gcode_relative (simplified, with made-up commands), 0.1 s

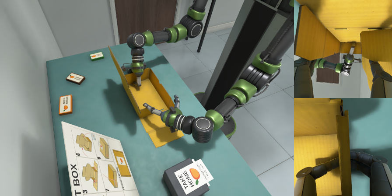R 556 -116 2, 23 -5 -97, 4 -100 6, 5, tips 0 -10 126, 12 12 130, -12 12 130. L 502 116 79, -9 -94 -34, 99 -12 5, 126, tips 0 76 145, 12 -74 147, -12 -74 147. Base. Camera 771 521 714, -27 -56 -78, -91 41 2

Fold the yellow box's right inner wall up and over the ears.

T1 G91 G1 X0.0 Y0.0 Z0.0 A0.0 B0.0 C0.0 S0.0
T2 G91 G1 X-1.4 Y-0.8 Z-2.7 A-0.1 B0.0 C0.5 S126.1
T2 M100 (thumb) 0.0 -1.1 -0.1
